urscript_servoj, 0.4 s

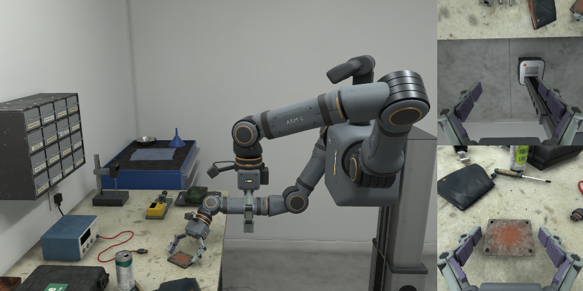R joints 24 -7 67 39 -63 116, 643 -10 15, 44 65 -62, 83 -56 0, 106. L joints 1 137 117 134 -71 19, 402 338 338, 0 0 -100, 0 -100 0, 106. Torso joints 793. Camera 407 1204 767, 7 -96 -26, -100 -7 -2
servoj([0.4229, -0.1254, 1.1710, 0.6762, -1.0979, 2.0216]) # right
rq_move(0) # right
servoj([0.0122, 2.3929, 2.0457, 2.3375, -1.2398, 0.3352]) # left
rq_move(0) # left
set_torso([0.793])

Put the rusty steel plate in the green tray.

servoj([0.4237, -0.1252, 1.1698, 0.6746, -1.0986, 2.0226]) # right
rq_move(94) # right
servoj([0.0110, 2.3937, 2.0448, 2.3385, -1.2394, 0.3343]) # left
